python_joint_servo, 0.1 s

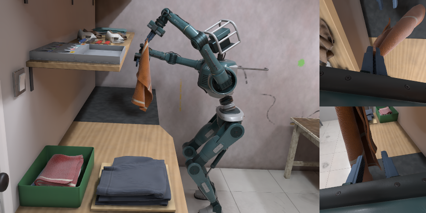R joints 96 30 -79 72 -41 54 -60, 579 8 1132, 11 93 -36, 99 -6 14, 36. L joints 144 13 -107 59 113 -90 108, 540 86 1309, 56 0 -83, -75 42 -51, 3. Torso joints 326. Base. Camera 565 2082 1516, -6 -95 -31, -100 5 6
right.servo_j([1.667, 0.518, -1.379, 1.248, -0.711, 0.937, -1.056])
right.gripper.move(0.036)
left.servo_j([2.511, 0.219, -1.867, 1.022, 1.971, -1.569, 1.892])
left.gripper.move(0.003)
torso.move(0.326)
base.move(0.000, 0.000, 0.000)

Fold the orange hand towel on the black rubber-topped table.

right.servo_j([1.668, 0.523, -1.381, 1.255, -0.714, 0.930, -1.051])
left.servo_j([2.511, 0.219, -1.867, 1.023, 1.971, -1.568, 1.895])
left.gripper.move(0.000)
